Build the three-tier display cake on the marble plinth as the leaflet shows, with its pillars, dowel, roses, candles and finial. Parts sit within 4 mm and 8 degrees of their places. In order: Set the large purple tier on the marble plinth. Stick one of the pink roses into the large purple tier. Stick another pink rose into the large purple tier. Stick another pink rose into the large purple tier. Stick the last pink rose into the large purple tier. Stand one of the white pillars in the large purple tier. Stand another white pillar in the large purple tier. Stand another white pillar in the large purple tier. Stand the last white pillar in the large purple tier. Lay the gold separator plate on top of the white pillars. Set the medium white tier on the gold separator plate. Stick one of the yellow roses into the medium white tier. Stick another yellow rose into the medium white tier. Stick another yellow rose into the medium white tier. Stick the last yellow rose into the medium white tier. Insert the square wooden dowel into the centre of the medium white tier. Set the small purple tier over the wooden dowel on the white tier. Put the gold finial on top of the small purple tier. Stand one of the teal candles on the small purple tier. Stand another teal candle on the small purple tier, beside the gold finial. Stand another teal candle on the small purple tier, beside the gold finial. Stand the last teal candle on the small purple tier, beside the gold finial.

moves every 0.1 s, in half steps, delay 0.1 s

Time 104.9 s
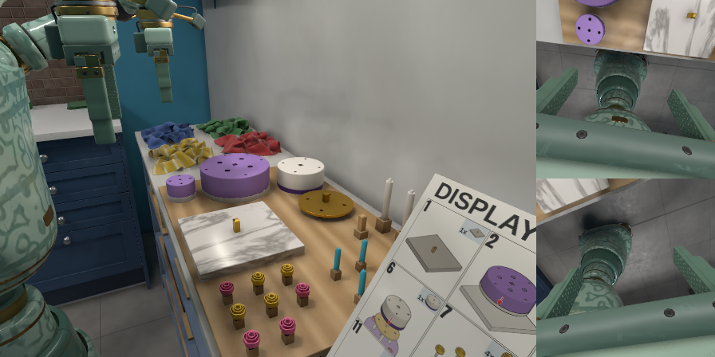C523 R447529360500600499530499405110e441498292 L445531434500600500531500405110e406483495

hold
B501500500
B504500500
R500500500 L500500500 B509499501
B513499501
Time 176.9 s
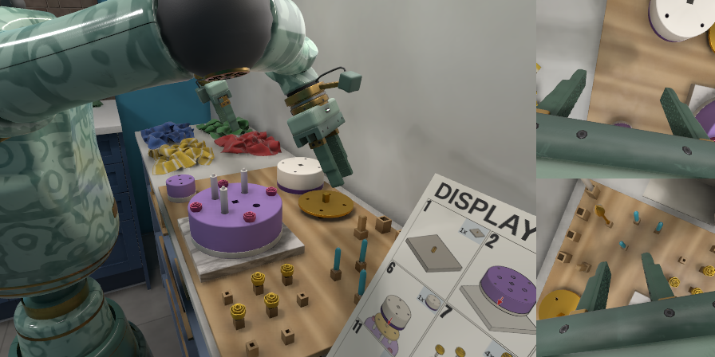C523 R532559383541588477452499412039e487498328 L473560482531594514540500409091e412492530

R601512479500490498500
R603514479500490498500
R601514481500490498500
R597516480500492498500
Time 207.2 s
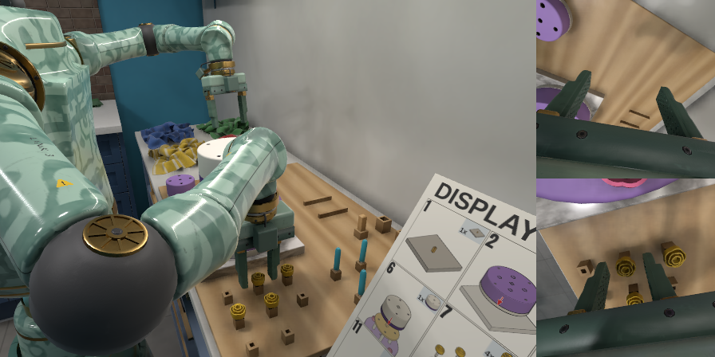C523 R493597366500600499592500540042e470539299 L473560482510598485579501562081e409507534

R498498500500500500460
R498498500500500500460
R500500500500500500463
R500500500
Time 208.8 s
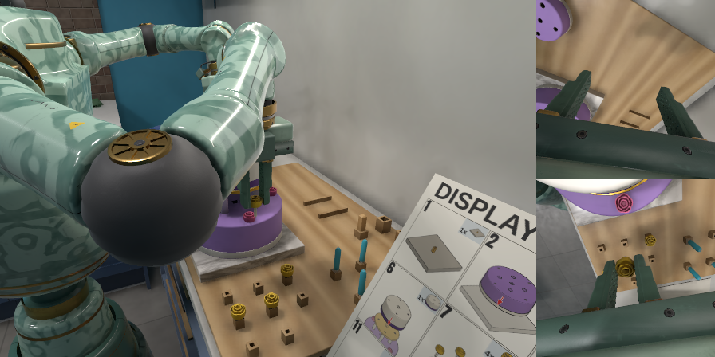C523 R492561374500600500592500540021e478526305 L473560482510598485579501562081e409507534

R489406561
R490414571e536434573
R488426579e530434582
R487440589500500498500
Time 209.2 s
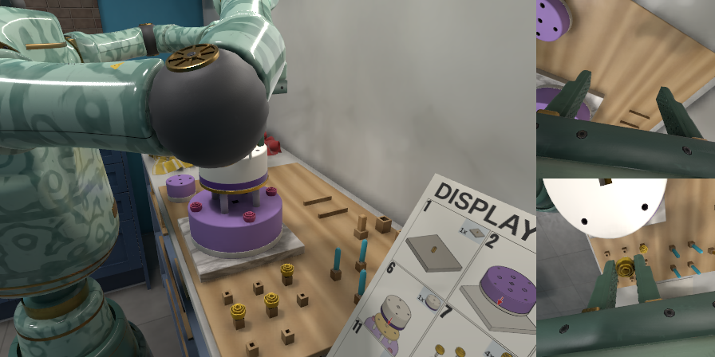C523 R490542388500600499592501540021e486513319 L473560482510598485579501562081e409508534

R485456597
R485482599e515474592
R486508591
R490526571
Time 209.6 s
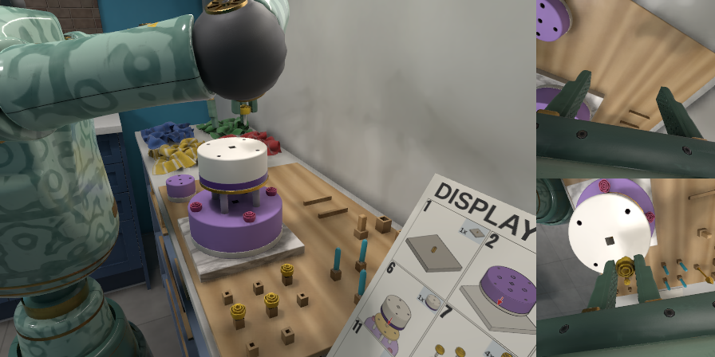C523 R487535408500600499592500540021e491504339 L473560482510598485579501562081e409507534

R493536550
R495532528
R498522514
R499510506
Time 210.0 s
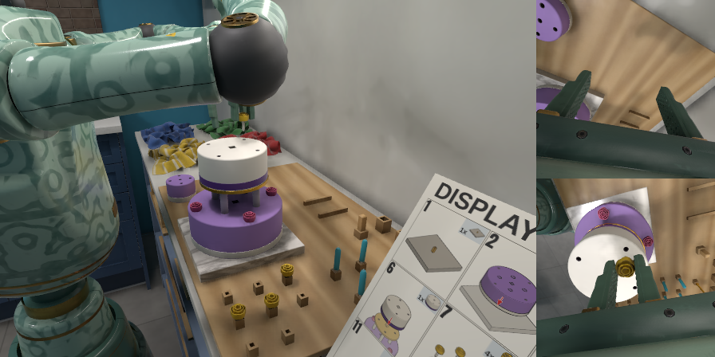C523 R486541418500600499592500540021e492507350 L473560482510598485579501562081e409507534

hold
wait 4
R498500498
hold
R500500498
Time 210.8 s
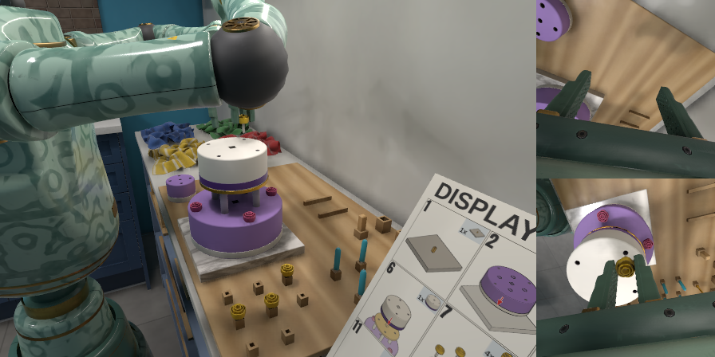C523 R486542418500600500592500540021e492508350 L473560482510598485579501562081e409507534

hold
hold
R498504500
R498508500
R498510500
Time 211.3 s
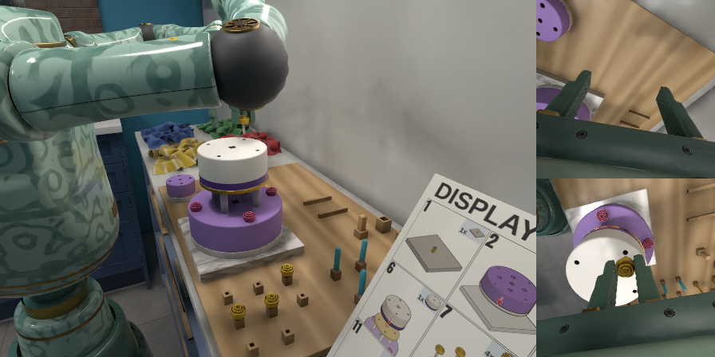C523 R486543418500600500592500540021e492508350 L473560482510598485579501562081e409507534

R498512500
R498516500
R498518500
R500524500
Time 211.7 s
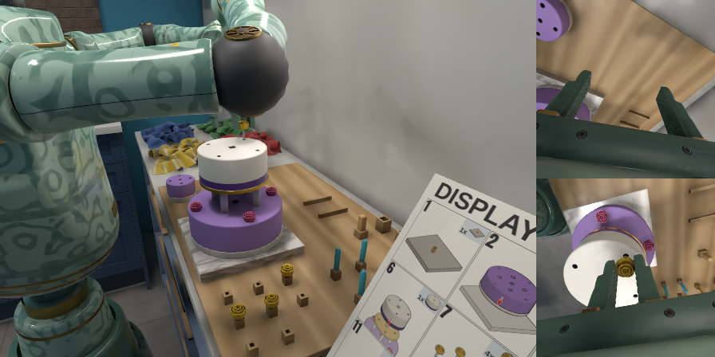C523 R486546418500600500592500540021e492511350 L473560482510598485579501562081e409507534

R500530500
R498520500
R498506500
hold
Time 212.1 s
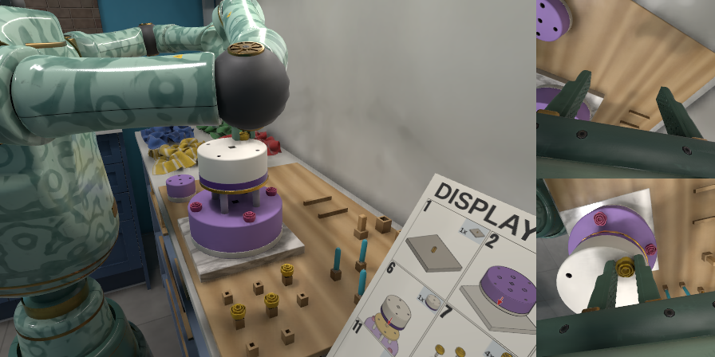C523 R486551418500600500592500540021e492514350 L473560482510598485579501562081e409507534

hold
R500500498500500500512
hold
hold
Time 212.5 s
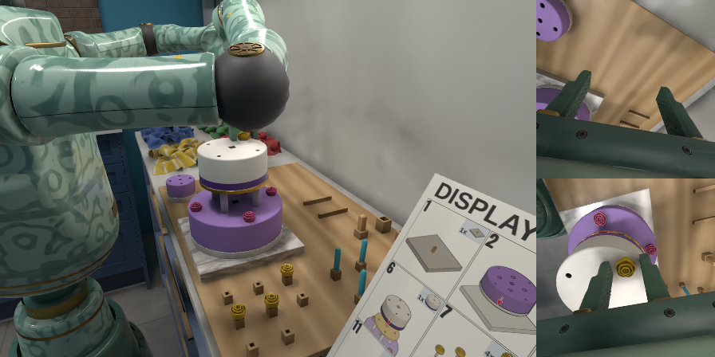C523 R486551418500600500592500540033e492514349 L473560482510598485579501562081e409507534

hold
R498490500
R498474500
R504456489
R514444466
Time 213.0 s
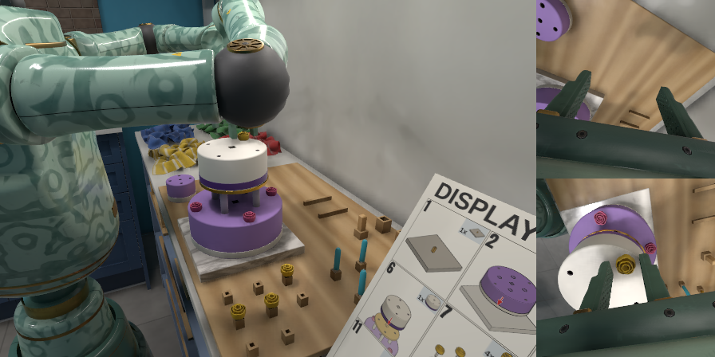C523 R486549418500600500592500540033e492512350 L473560482510598485579501562081e409507534

R525450439500500500503
R535470417
R540500408
R540528408
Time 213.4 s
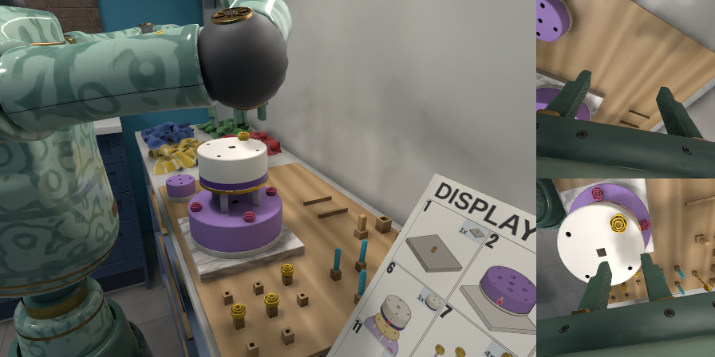C523 R491539407500600500592500540036e491506338 L473560482510598484579501562081e409507534

R535550415500500502503
R531566424
R528580434498500500500
R522588443
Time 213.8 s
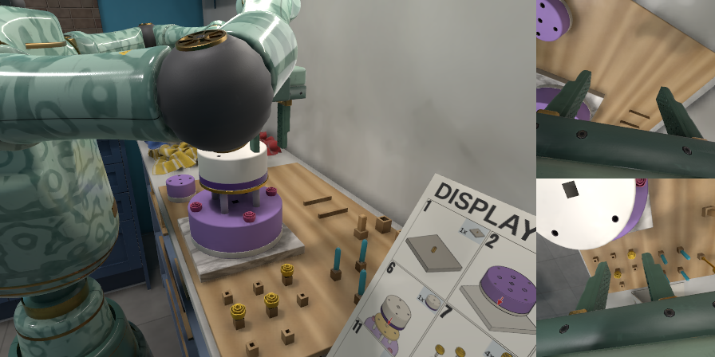C523 R499549388499600500592500540039e487512320 L473560482510598484579501562081e409507535

R518592452
R515596458
R514596466500500498503
R511594473
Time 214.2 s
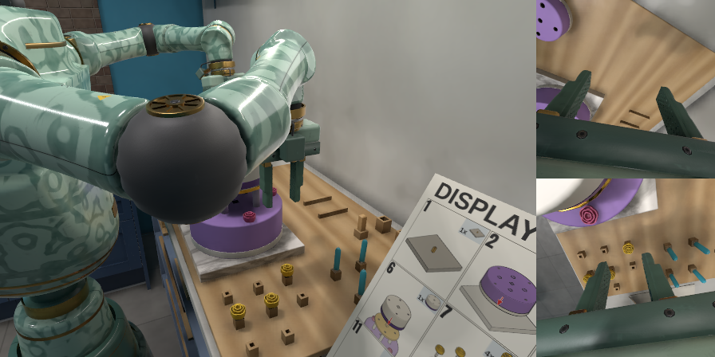C523 R504572376500600499591501540039e480525308 L473560482510598484579501562081e409507534

R507584481
R504568487500502500500
R502550490
R501530494
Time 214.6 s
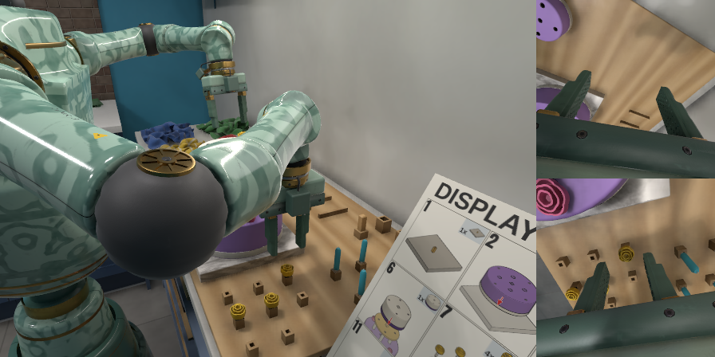C523 R505587373500600499592501540042e478530306 L473560482510598485579501562081e409507534

R500514498
hold
hold
R500500500
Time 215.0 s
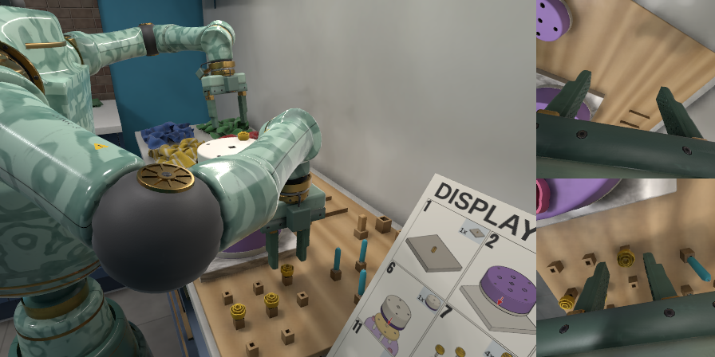C523 R505592372500600499592500540042e477532306 L473560482510598485579501562081e409507534

hold
R498504500
R498510500500498500500
R500518500
R500520500
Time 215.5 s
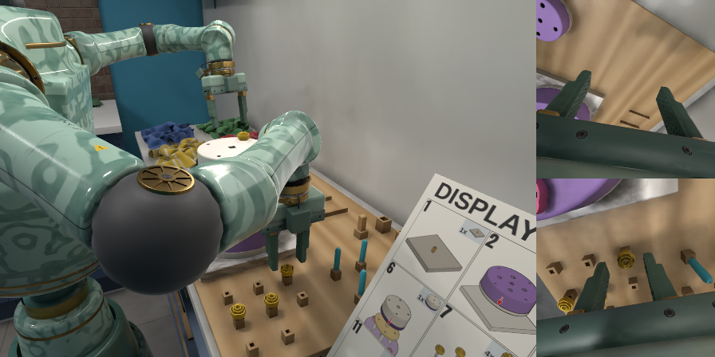C523 R505593372500600499592500540042e477533306 L473560482510598485579501562081e409507534

R498518500
R498512500
R498506500
hold
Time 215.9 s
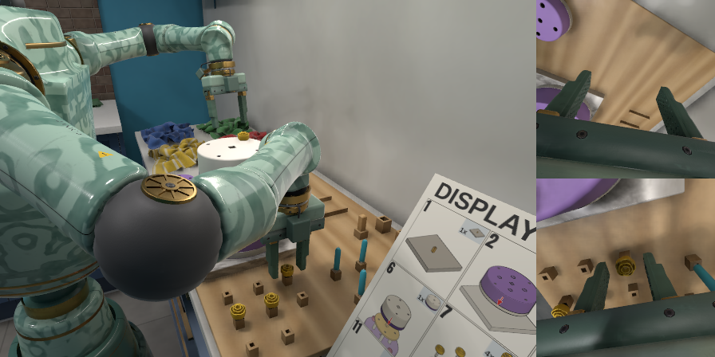C523 R505597372500600499591500541042e477535307 L473560482510598485579501562081e409507534

R500500500
R500500500500500500460
R498500500500500500460
R498500500500500500466
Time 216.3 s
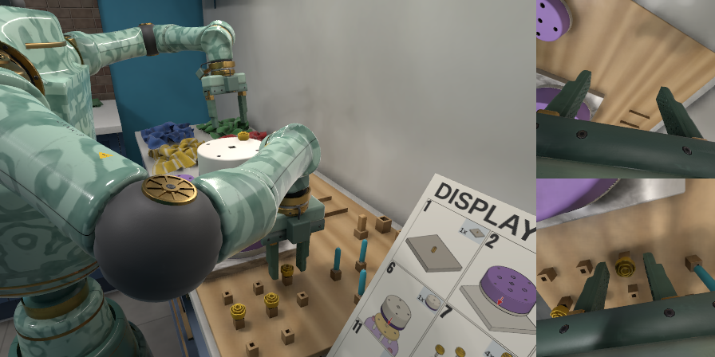C523 R505597372500600499591500541034e477535307 L473560482510598485579501562081e409507534

hold
R500498500
R500488500
R500478500
R498462500
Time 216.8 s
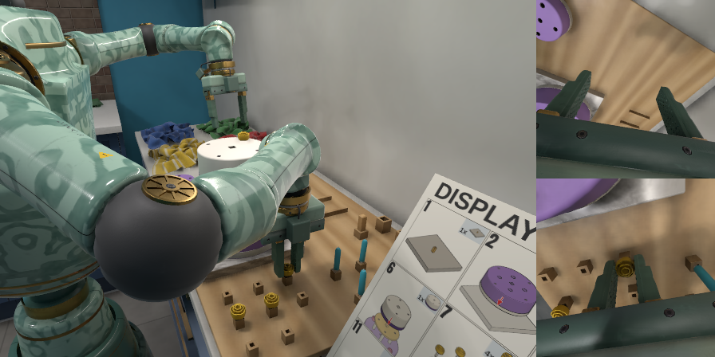C523 R505596372500600499591500541021e477535307 L473560482510598485579501562081e409507534

R498446502
R495430505
R490416510
R483404515
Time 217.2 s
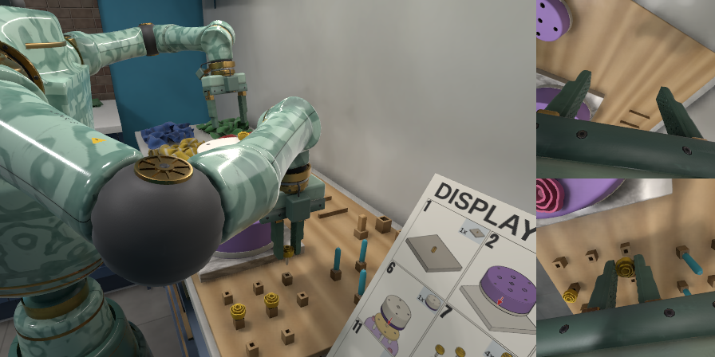C523 R505586372500600500591500541021e478530306 L473560482510598485579501562081e409507534

R478396521
R475394528
R470396533
R463400540
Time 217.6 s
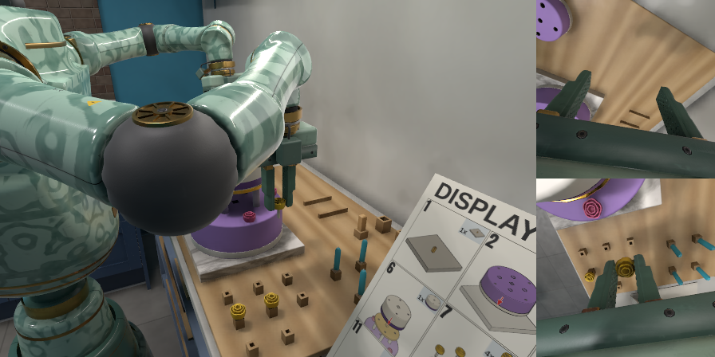C523 R501564377500600500591500540021e481520309 L473560482510598485579501562081e409507534

R458406545
R450416552
R443424559
R435438568
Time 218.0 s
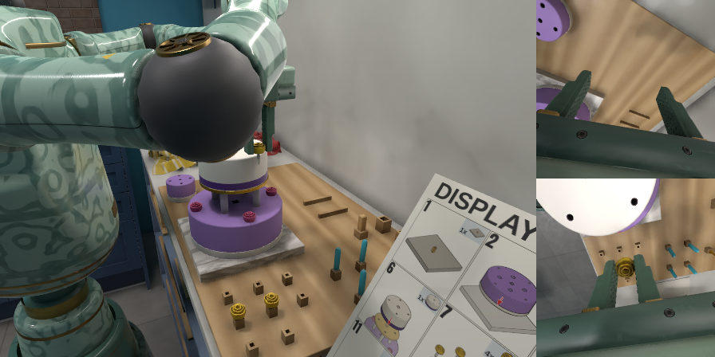C523 R492544386500600500592500540021e486510318 L473560482510598485579501562081e409507534

R430456573
R429484573
R433508570
R448526554
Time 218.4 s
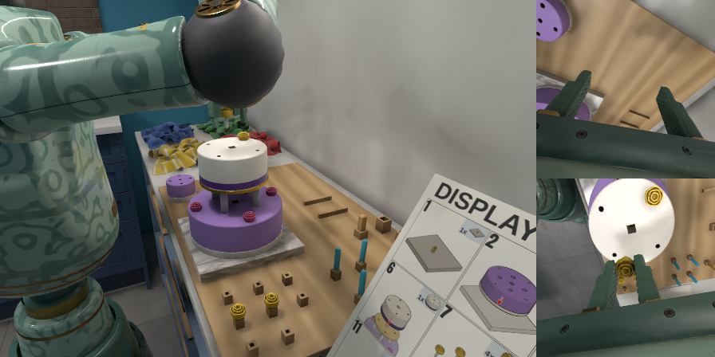C523 R478535402500600499591500540021e490504336 L473560482510598485579501562081e409507534

R463534538
R478532523
R490522510
R495510503
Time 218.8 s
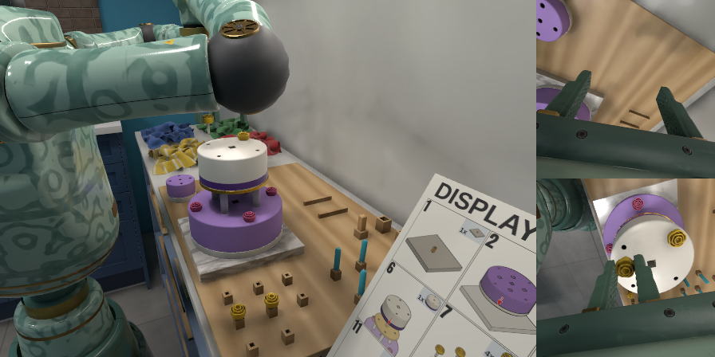C523 R470541411500600500592500540021e492509347 L473560482510598485579501562081e409507534

hold
hold
R500504498
R498510498
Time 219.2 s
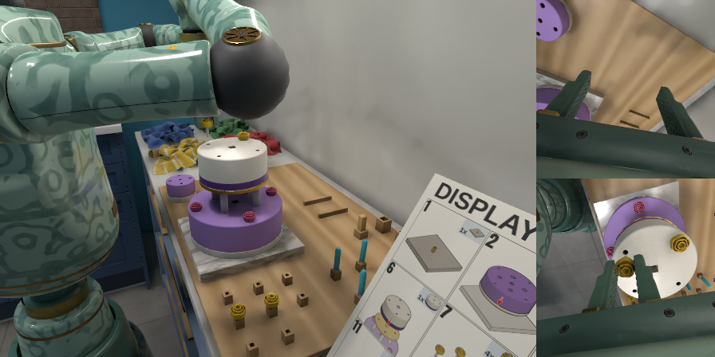C523 R469542411500600500591500540021e492510347 L473560482510598485579501562081e409507534

R498514500
R500514500
R500516500
R498518500
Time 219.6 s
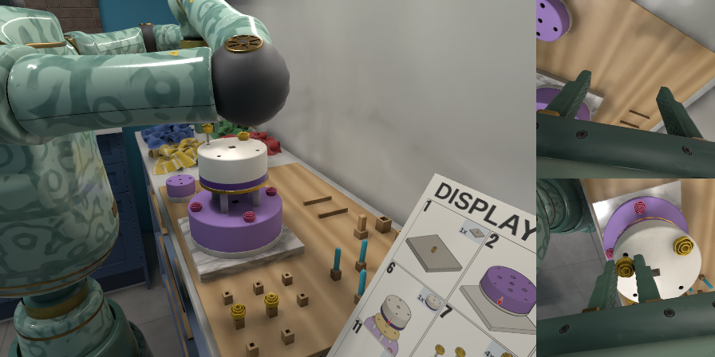C523 R469545411500600500592500540021e492512347 L473560482510598485579501562081e409507534

R498524500
R498530500
R500520500
R500506500
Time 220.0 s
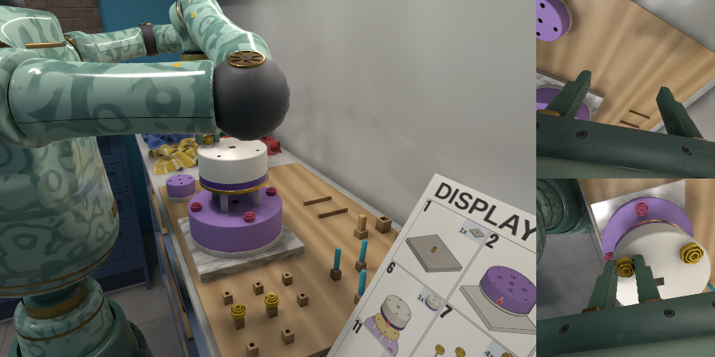C523 R469551411500600500591500540021e492516347 L473560482510598485579501562081e409507534

hold
hold
R498500498500500500512
hold
hold
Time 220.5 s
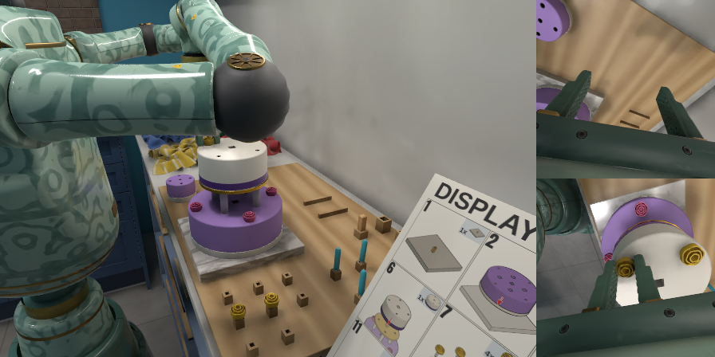C523 R469551411500600500591500540030e492517346 L473560482510598485579501562081e409507534

hold
R500496500
R500484500
R500468498
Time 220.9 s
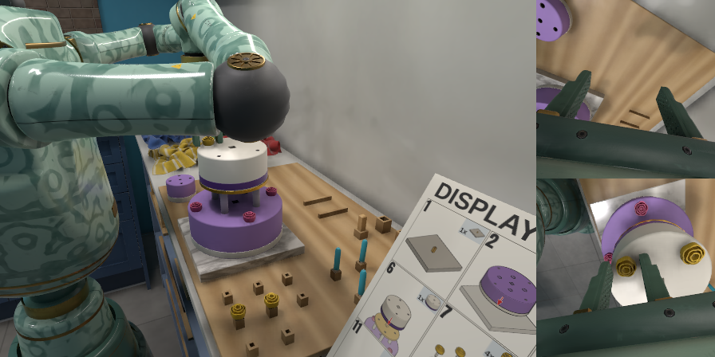C523 R469550411500600500591500540033e492517346 L473560482510598485579501562081e409507534

R510456479
R522454455500500500503
R534468431
R543490416
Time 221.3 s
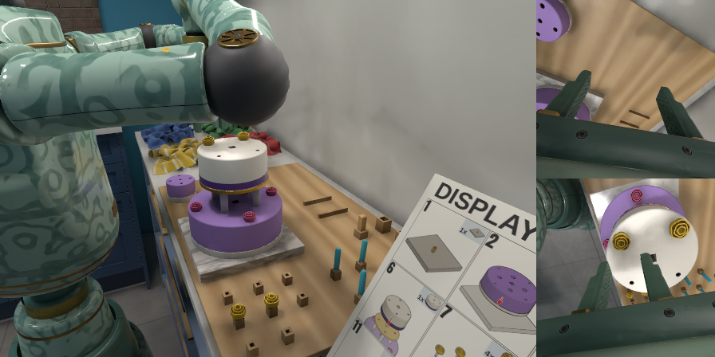C523 R473542405500600500591500540036e492511341 L473560482510598484579501562081e409507534

R546512412e477512401
R545528414
R543542418
R538552421498500500504
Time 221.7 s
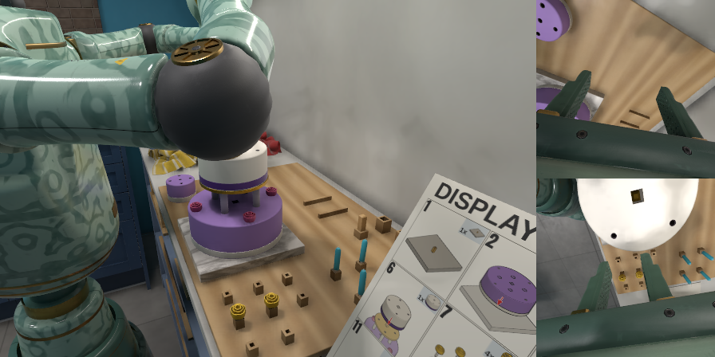C523 R482545386500600500591500540036e487512320 L473560482510598484579501562081e409508535

R535558425
R535564429
R534572435
R531574440
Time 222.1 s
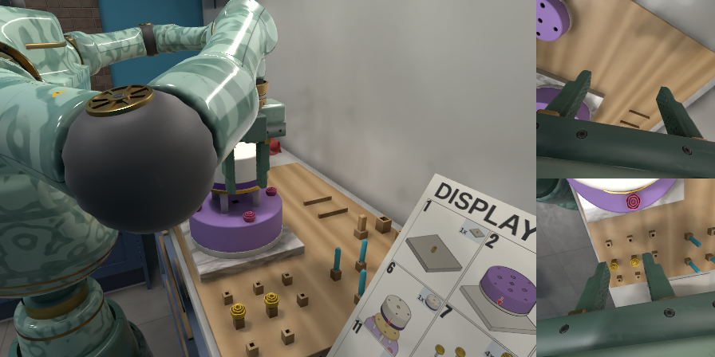C523 R490559370499600500591501541040e478518303 L473560482510598484579501562081e409507535

R528580446
R523584451
R519580459500502498500
R516576466
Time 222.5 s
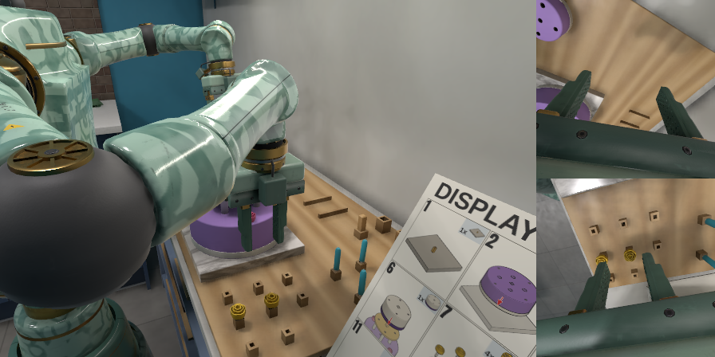C523 R496577359499600499591501541040e469524294 L473560482510598484579501562081e409507535

R510566475
R507554483
R506534491
R503520494
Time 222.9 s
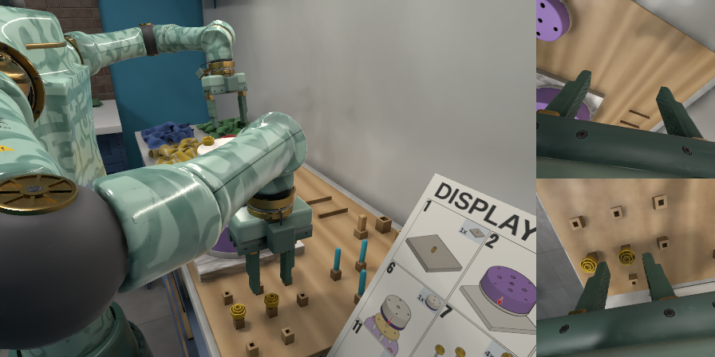C523 R498590354500600499592501540040e465528291 L473560482510598485579501562081e409507534

R500508498
hold
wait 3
R498498502
hold
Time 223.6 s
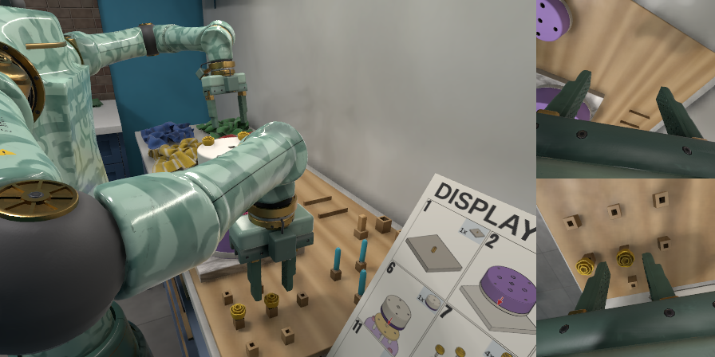C523 R498592354500600499592500540040e465529291 L473560482510598485579501562081e409507534

hold
hold
R500508500
R500518500
R500522500
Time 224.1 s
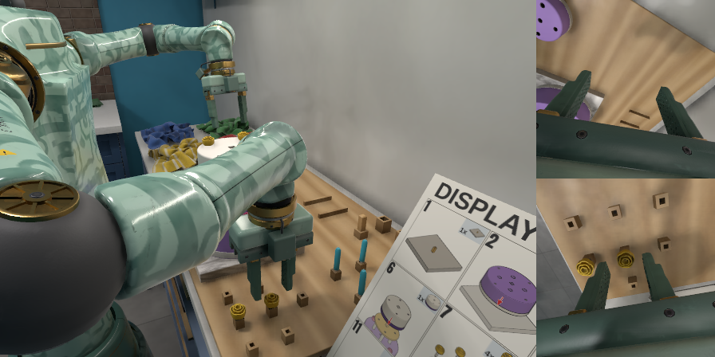C523 R498592354500600499592500540040e465529291 L473560482510598485579501562081e409507534

R500520500
R498514500
R498510500
hold
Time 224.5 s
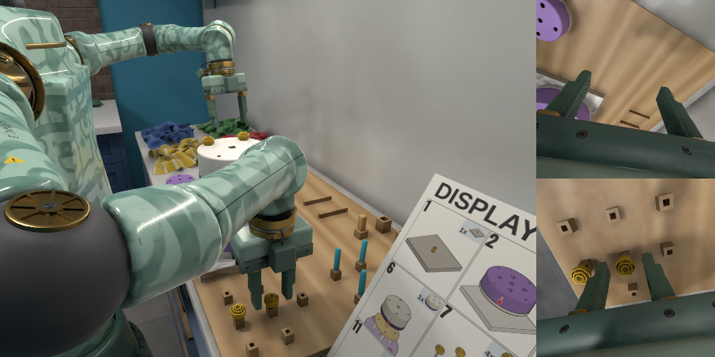C523 R498596354500600499592500540040e465531291 L473560482510598485579501562081e409507534

hold
hold
R500498500500500500460
hold
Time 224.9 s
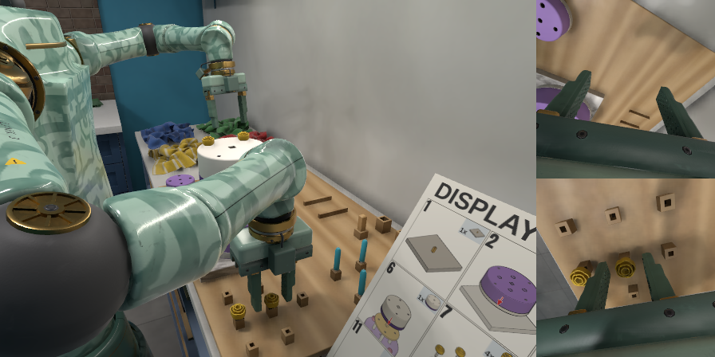C523 R498597354500600499592500540040e465531291 L473560482510598485579501562081e409507534

hold
hold
R498494500
R498486500
R500470500
